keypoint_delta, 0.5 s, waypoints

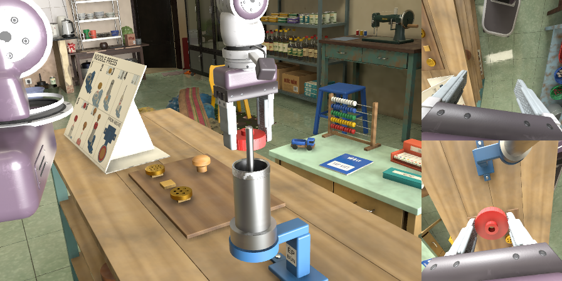R 47 245 705, 0 100 1, -89 1 -45, 59. L -474 94 814, 0 100 0, -98 0 -22, 94. Base. Camera 1287, -2 33 94, 100 6 0

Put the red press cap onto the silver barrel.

R495394378461500524533499475 L500500499500500501500500501
